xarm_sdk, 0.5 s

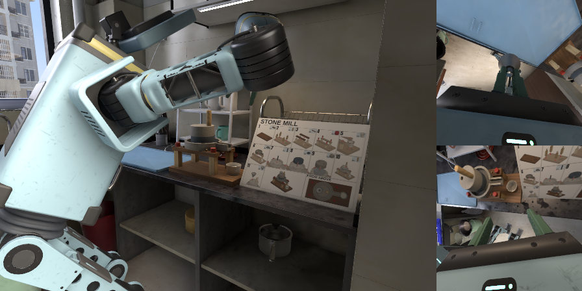R 458 -226 353, 27 47 -84, 52 -81 -28, 74. L 312 581 227, -1 -43 -90, 56 -75 35, 14. Base. Camera -155 -873 363, 62 76 -19, 78 -63 1
right.set_servo_cartesian([458.3, -225.6, 353.1, -161.3, -27.3, 24.0])
right.set_gripper_position(574)
left.set_servo_cartesian([312.4, 580.7, 226.7, 158.6, 14.1, 31.0])
left.set_gripper_position(108)
base.move(0.0, 0.0, 0.0)

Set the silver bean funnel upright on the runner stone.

right.set_servo_cartesian([477.1, -125.6, 381.3, -140.0, -31.4, 2.2])
left.set_servo_cartesian([370.9, 477.2, 267.7, 140.0, 17.8, 19.7])
left.set_gripper_position(1)
base.move(0.0, 0.1, 0.0)
